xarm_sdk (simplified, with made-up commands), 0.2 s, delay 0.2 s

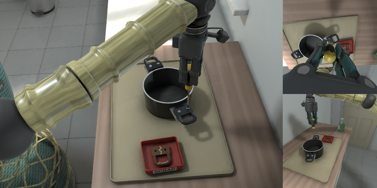R 859 -51 235, 1 0 -100, -18 -98 0, 27. Camera 845 -688 836, -13 67 -73, 99 14 -5
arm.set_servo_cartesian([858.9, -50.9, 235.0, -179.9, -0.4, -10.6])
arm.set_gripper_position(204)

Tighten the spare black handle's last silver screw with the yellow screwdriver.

arm.set_servo_cartesian([856.8, -49.8, 231.7, -179.6, -0.4, -58.4])
arm.set_gripper_position(133)
